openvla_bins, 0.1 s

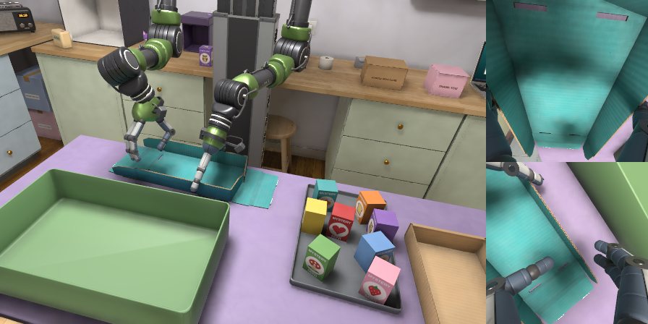R -250 -27 866, 1 97 23, -69 17 -71, 58, tips 0 -26 130, 12 49 147, -12 49 147. L -106 25 923, -25 76 59, -27 53 -80, 126, tips 0 101 128, 12 -101 130, -12 -100 130. Base. Camera 577, 6 -82 -57

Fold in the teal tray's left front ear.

123 130 121 119 103 119 97 128 128 128 128 125 124 128 125 124 128 128 128 128 128 128 255 128 128 128 128 128 128 128 128 128 128 128 128
